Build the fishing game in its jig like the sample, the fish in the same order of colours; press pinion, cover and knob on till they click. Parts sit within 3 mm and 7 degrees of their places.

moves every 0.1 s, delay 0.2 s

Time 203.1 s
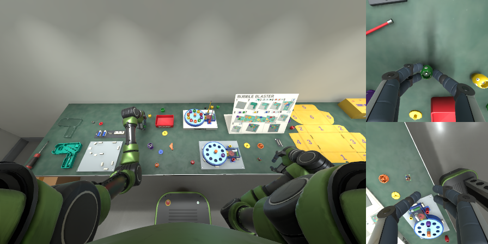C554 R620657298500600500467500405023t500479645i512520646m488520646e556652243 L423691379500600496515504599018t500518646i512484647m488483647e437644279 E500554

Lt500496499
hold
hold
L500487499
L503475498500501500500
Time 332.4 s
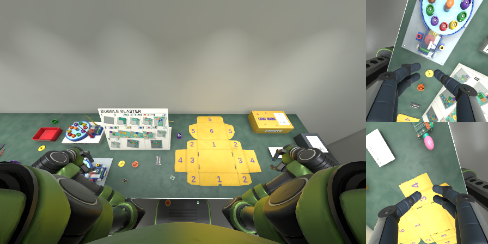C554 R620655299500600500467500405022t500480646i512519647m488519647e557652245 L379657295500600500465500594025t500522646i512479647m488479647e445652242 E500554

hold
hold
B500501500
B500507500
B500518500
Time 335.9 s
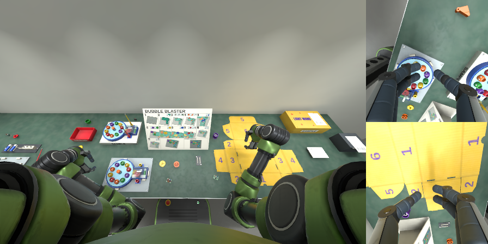C554 R593663335499600499502499400022t500480646i512519647m488519647e560651252 L379657296500600500465500594025t500522646i512479647m488479647e445652242 E500554

R462510551501482501500
R463510551501482501500
R463511551501482501500
R463511550501482501500
R462511550501483501500
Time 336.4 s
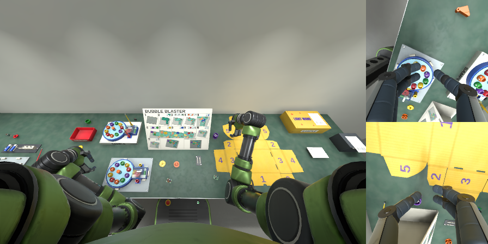C554 R576668358499600499529499404022t500480646i512519647m488519647e562649266 L379657295500600500465500594025t500522646i512479647m488479647e445652242 E500554

R463510550501484501500
R463510551501484501500
R463510550500485500500
R464510549500487500500
R466509545501489500500
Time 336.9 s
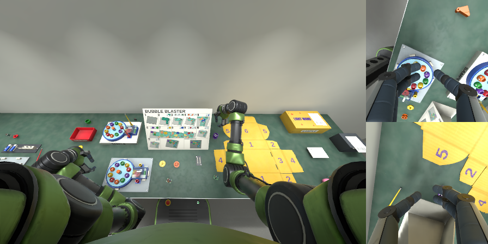C554 R559674380498600498552499414022t500480646i512519647m488519647e560643284 L379657295500600500465500594025t500522646i512479647m488479647e445652242 E500554

R473507536501492501500
R481505526501494501500
R490502515
R496500506
hold
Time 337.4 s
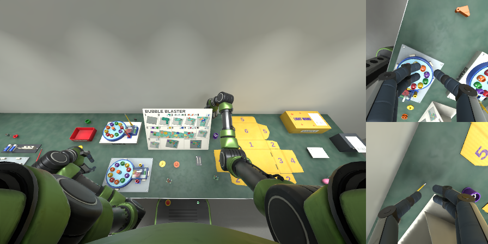C554 R548677395498600498562499421022t500480646i512519647m488519647e557635297 L379657295500600500465500594025t500522646i512479647m488479647e445652242 E500554

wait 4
R501500499
R502500499
hold
R502499499
hold
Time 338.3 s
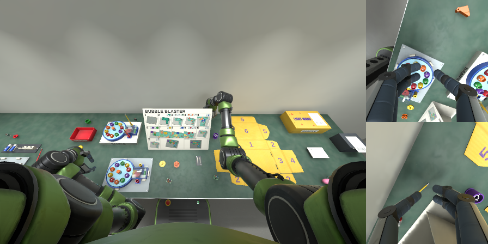C554 R548677395498600498562500422022t500480646i512519647m488519647e557635297 L379657295500600500465500594025t500522646i512479647m488479647e445652242 E500554

hold
hold
R500511498
R499523498
R499531497
R499529498
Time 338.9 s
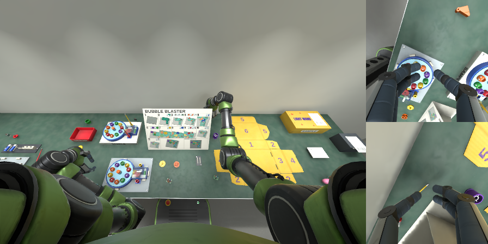C554 R548679395498600498562500422022t500480646i512519647m488519647e557635296 L379657295500600500465500594025t500522646i512479647m488479647e445652242 E500554

R500525498
R500521499
R500519499
R500516499
R500511499
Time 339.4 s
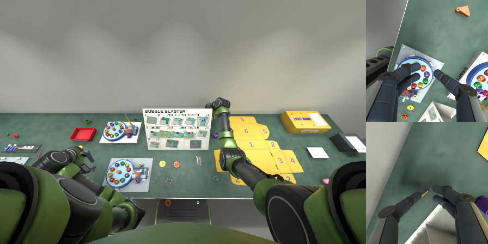C554 R548691395498600498562500422022t500480646i512519647m488519647e557636295 L379657295500600500465500594025t500522646i512479647m488479647e445652242 E500554

hold
hold
Rt500499500i500499500
hold
R501502499t500504500i500496500m500496500
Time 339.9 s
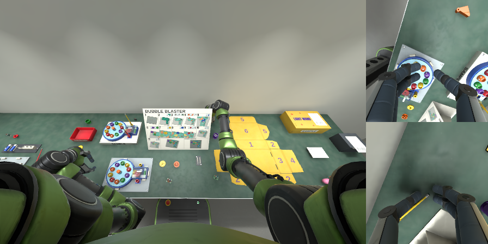C554 R548694395498600499562500421022t500480645i512520646m488519647e557636296 L379657295500600500465500594025t500522646i512479647m488479647e445652242 E500554

R501501499i500495500m500495500
R501500499t500505500m500495500
Rt500505500i500495500m500495500
Rt500505500i500495500m500495500
Rt500505500i500495500m500495500
Rt500505500i500495500m500494500
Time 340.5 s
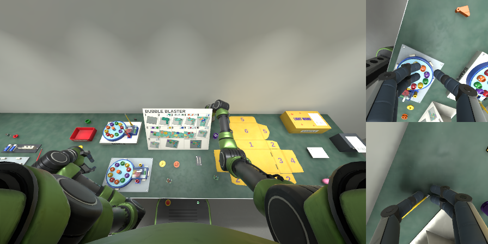C554 R548694395498600499562500422011t500485646i512514647m488512647e557636295 L379657295500600500465500594025t500522646i512479647m488479647e445652242 E500554

Rt500505500i500495500m500494500
Rt500506500i500495500m500495500
Rt500506500i500495500
Rt500503499i500499499m500498499
Rt500505497i500498498m500495497
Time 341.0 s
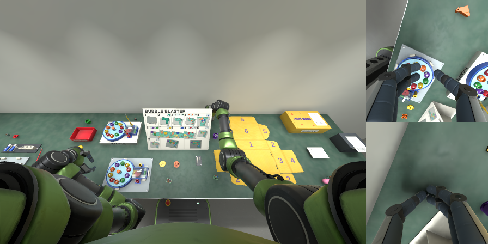C554 R548694395498600499562500422000t500491646i512507647m488506647e557636296 L379657295500600500465500594025t500522646i512479647m488479647e445652242 E500554

R503500498i500498499
R507499499t500505497i500497499m500495498
R513499499
R519499500t500504499
R523499500
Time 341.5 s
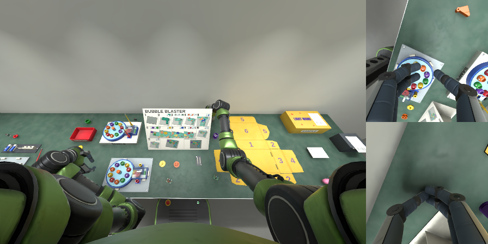C554 R549694395498600498562500422000t500495644i512505645m488504646e558636296 L379657295500600500465500594025t500522646i512479647m488479647e445652242 E500554

R524499500t500502500i500499500m500497499
R524499500t500501500i500500501m500498499
R522499500
R520499499m500497499
R514499499i500499499
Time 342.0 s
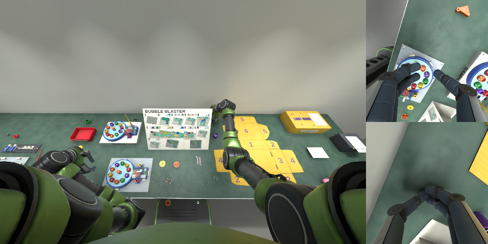C554 R559694395498600499562500422000t500494645i512505646m488504646e562635296 L379657295500600500465500594025t500522646i512479647m488479647e445652242 E500554

hold
hold
hold
hold
R506500496
R512500493
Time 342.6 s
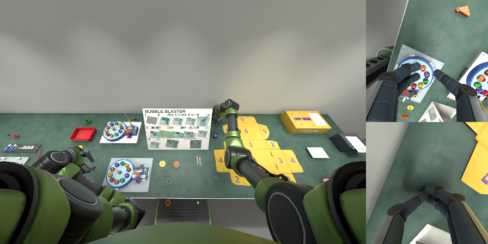C554 R563694395498600498562500422000t500494645i512505646m488504647e563635297 L379657295500600500465500594025t500522646i512479647m488479647e445652242 E500554

R517500490
R518500490
R520500491
R520500493
R520500496
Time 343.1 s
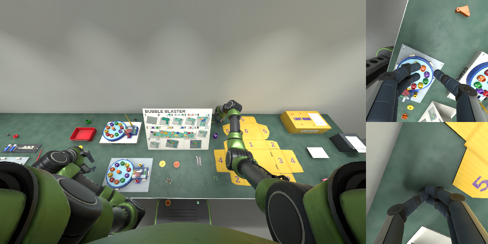C554 R568694393498600499562500422000t500494645i512505646m488504646e565636294 L379657295500600500465500594025t500522646i512479647m488479647e445652242 E500554

R521500499
R521500502
R521500503t500502499
R520500505
R519500506
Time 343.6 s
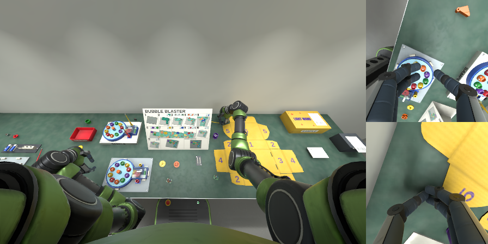C554 R577694392498600499562500421000t500494645i512505646m488504646e569635296 L379657295500600500465500594025t500522646i512479647m488479647e445652242 E500554

R519500508
R518500508
R517499509
R516499508
R511499506
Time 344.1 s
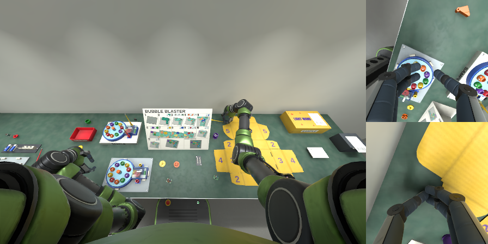C554 R585694396498600498562500422000t500494645i512505646m488504646e573630301 L379657295500600500465500594025t500522646i512479647m488479647e445652242 E500554

hold
hold
hold
hold
hold
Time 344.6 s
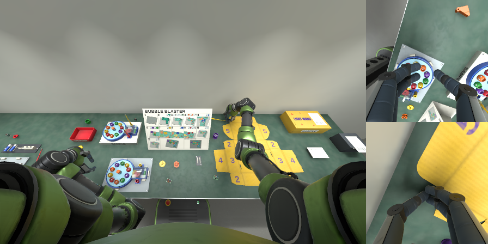C554 R589694398498600498562500422000t500494645i512505646m488504647e575628303 L379657295500600500465500594025t500522646i512479647m488479647e445652242 E500554

R499500499
hold
hold
R498500497500495500500
R497500496500490500500
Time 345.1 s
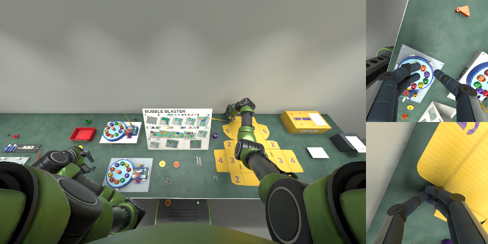C554 R589694398498600498562500422000t500495645i512505646m488504647e575628303 L379657295500600500465500594025t500522646i512479647m488479647e445652242 E500554

R497500495500487500500
R497500495500486500500t500501500
R497500494500486500500
R497500494500485500500t500502500m500497499
R497500494500485500500t500502499i500498499
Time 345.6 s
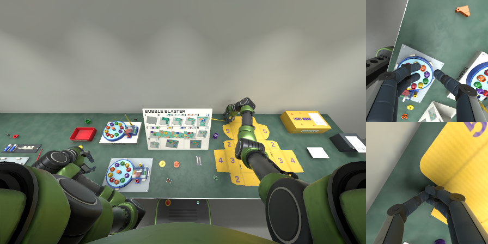C554 R588694396499600498573500432000t500495644i512505646m488503646e575627304 L379657295500600500465500594025t500522646i512479647m488479647e445652242 E500554

R497500494500486500500m500496498
R497500494500486500500
R497500495500487501500t500503499
R498500496500490501500
hold
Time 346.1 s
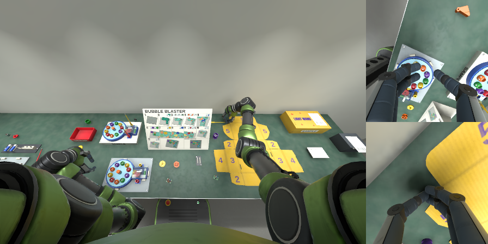C554 R586694394499600498586500450000t500495644i512505645m488503646e576626305 L379657295500600500465500594025t500522646i512479647m488479647e445652242 E500554

hold
hold
R500499498t500502499
R500498499t500499500i500501500m500500499
R500498499t500493501i500506501m500507500
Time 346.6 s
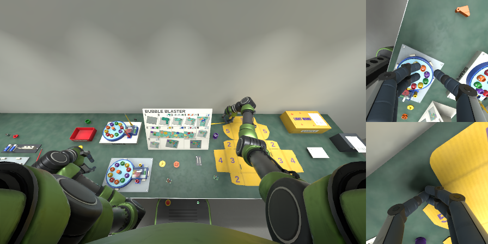C554 R586694394498600498590501456000t500495644i512505645m488503646e576625306 L379657295500600500465500594025t500522646i512479647m488479647e445652242 E500554

R500496499t500489501i500509501m500511500
R498488497t500489501i500509501m500510501
R497478496t500494501
R495470495
R495467494i500501500
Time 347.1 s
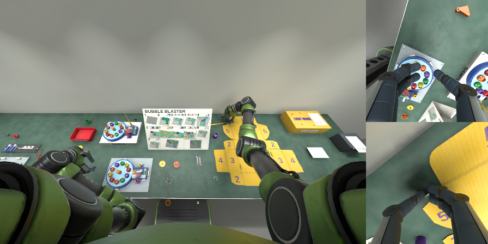C554 R586691393498600498589501455011t500485645i512513647m488513647e576626304 L379657295500600500465500594025t500522646i512479647m488479647e445652242 E500554

R495468494m500501500
R496473495499500500500
R497483496
hold
hold
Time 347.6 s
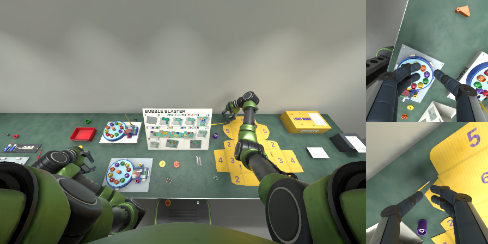C554 R584679391499600498589500455014t500484646i512515647m488515647e574628302 L379657295500600500465500594025t500522646i512479647m488479647e445652242 E500554

hold
hold
Rt500492503i500508503m500509503
Rt500473505i500527505m500528505
Rt500455503i500544503m500546503
Rt500453497i500547497m500547497
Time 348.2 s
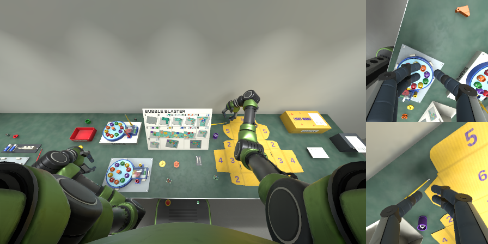C554 R584678391498600497589500455034t500474649i512524650m488525650e574628302 L379657295500600500465500594025t500522646i512479647m488479647e445652242 E500554

Rt500466494i500535494m500534494
Rt500483495i500519495m500517495
hold
hold
R495499491501506499500t500504500i500496500m500497500
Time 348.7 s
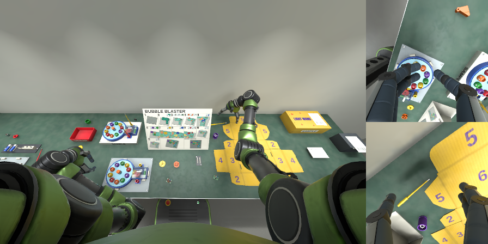C554 R584678391499600497589500455126t500426646i512573647m488573647e574628302 L379657295500600500465500594025t500522646i512479647m488479647e445652242 E500554

R490499482501513499500t500512500i500488500m500488500
R483499474501521500500i500488500
R479498472501527500500t500510499i500489499m500490499
R475499476501530500500t500510499i500489499m500490499
R472499483501532499500t500511500i500488500m500489500
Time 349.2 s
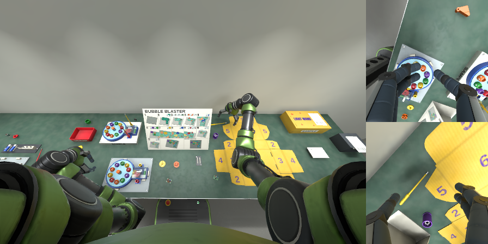C554 R579677384499600499578500437105t500438646i512560647m488561647e570637292 L379657295500600500465500594025t500522646i512479647m488479647e445652242 E500554

R470499494500532499500t500512500i500487500m500488500
R470498503500532500500t500512497i500487495m500488497
R471498513501531500500t500512493i500488491m500488493
R473499518501529499500t500513486i500487485m500487486
R477499520501524499500t500513487i500489489m500488487
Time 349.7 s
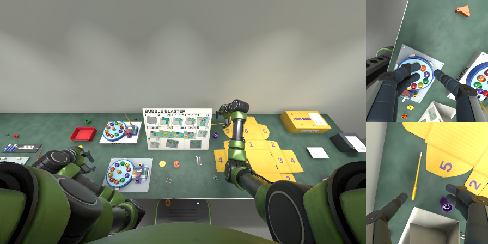C554 R567677382499600500540500408067t500456643i512540642m488542644e562643283 L379657295500600500465500594025t500522646i512479647m488479647e445652242 E500554

R482499519501519499500t500511491i500489493m500489491
R489498513501511500500t500511496i500490498m500490497
R495499506500505500500t500509499i500489499m500489499
Rt500505500i500495500m500495500
Rt500505500i500495500m500495500
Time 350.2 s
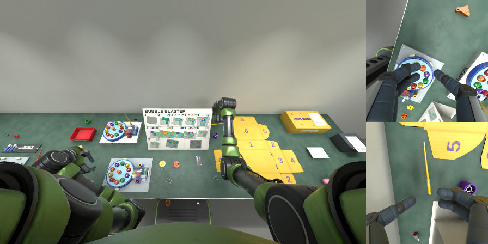C554 R559677389500600500515500401031t500475630i512523631m488524631e558641287 L379657295500600500465500594025t500522646i512479647m488479647e445652242 E500554

Rt500501500i500499500m500499500
Rt500503498i500498499m500498499
Rt500503500i500498500m500497500
R501499499t500502500i500499500m500499500
Rt500503499i500498499m500498499
Rt500501500i500499500m500499500
R501500499t500502499i500498499m500498499
Rt500500501i500500501m500500501
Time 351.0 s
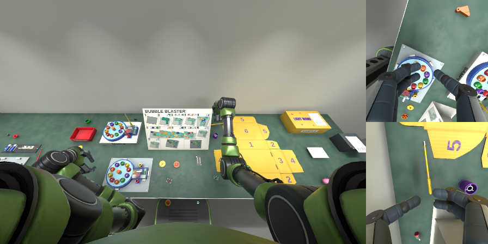C554 R559677389500600500515500401018t500482628i512517630m488517630e558641287 L379657295500600500465500594025t500522646i512479647m488479647e445652242 E500554

Ri500501501
Rm500500501
R500505498
R501516497500499500500
R501527496
R501534495500498501500
R501536495500498501500
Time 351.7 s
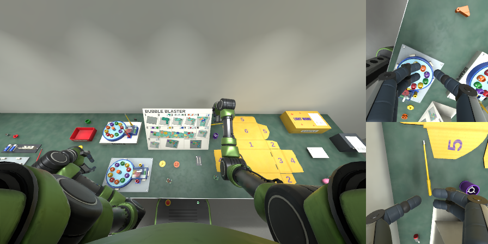C554 R560682389500600500515500401019t500481629i512517631m488518631e558641286 L379657295500600500465500594025t500522646i512479647m488479647e445652242 E500554

R500533496500498500500
R500527498
R500523499
R500517499
R500510499
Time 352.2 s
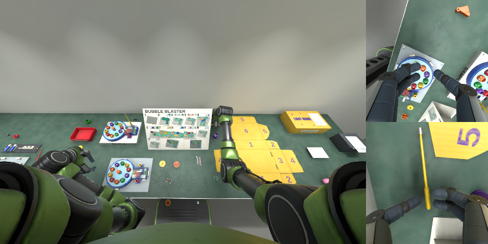C554 R560696388500600500518500402019t500481629i512517631m488517631e558642284 L379657295500600500465500594025t500522646i512479647m488479647e445652242 E500554

hold
hold
hold
R501500499t500505500i500495500m500495500
R501499499
Ri500495500m500495500
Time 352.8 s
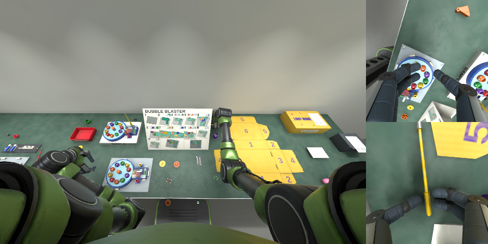C554 R560698388500600500518500402017t500483629i512517631m488517631e558642284 L379657295500600500465500594025t500522646i512479647m488479647e445652242 E500554

Rt500505501i500495500m500495500
R500499499i500495500m500495500
Rt500505500i500495500m500495500
Rt500501500i500497500m500494500
Rt500502498i500499499m500499499
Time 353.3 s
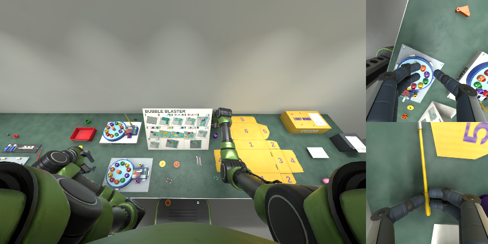C554 R560698388500600500518500402003t500489630i512510631m488509631e558642284 L379657295500600500465500594025t500522646i512479647m488479647e445652242 E500554

Rt500504497i500498498m500498498
hold
Rt500505498i500497498m500497498
Rt500504498
hold
hold
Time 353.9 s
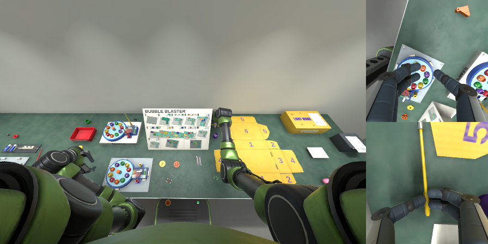C554 R560698388500600500518500402002t500490629i512509630m488509631e558642284 L379657295500600500465500594025t500522646i512479647m488479647e445652242 E500554

R500495499
R500491499
R500488499
R501488499
R501488499
R501488500t500505498i500495498m500496498
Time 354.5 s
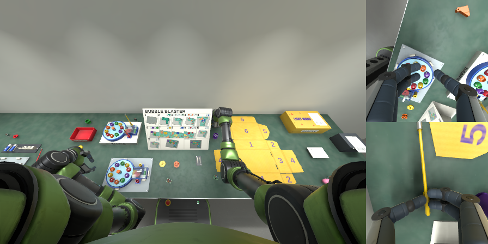C554 R560695387500600500518500402001t500490629i512509630m488509631e558642284 L379657295500600500465500594025t500522646i512479647m488479647e445652242 E500554

R500491500
hold
R500498499
hold
Ri500495497m500495497
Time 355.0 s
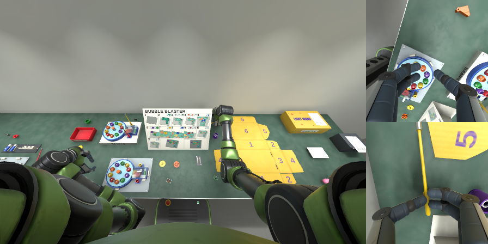C554 R560692388500600500518500402001t500491629i512509631m488509631e558642284 L379657295500600500465500594025t500522646i512479647m488479647e445652242 E500554

R500497499
R500488499500499500500
R503476498501497498500
R512465495502491492500
R524460490504484486500
R535466485506478481500
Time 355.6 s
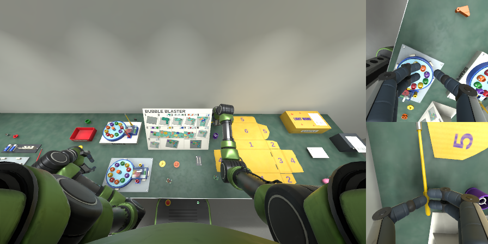C554 R560687387502600501520500402001t500491629i512509631m488509631e558642284 L379657295500600500465500594025t500522646i512479647m488479647e445652242 E500554

R543477482508475478500
R546485481510474478500
R545488482512474479500
R544489482514474480500
R543490482516474480500
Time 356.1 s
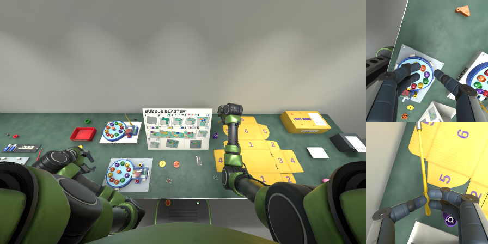C554 R577675382528595517552501414001t500491629i512509631m488509631e560647273 L379657295500600500465500594025t500522646i512479647m488479647e445652242 E500554

R542491482517474482500
R542491483519473483500
R542491483520473485500t500503499i500495496
R543492483521474486500
R544491483522474488500
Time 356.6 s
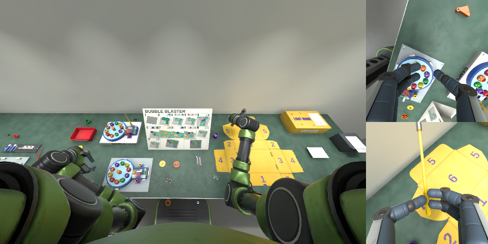C554 R596670375537576553581501442001t500491629i512509631m488509631e561651256 L379657295500600500465500594025t500522646i512479647m488479647e445652242 E500554

R545491483523474490500
R547490482525474492500
R549489482525474494500
R551488481525475496500
R552487482523477497500
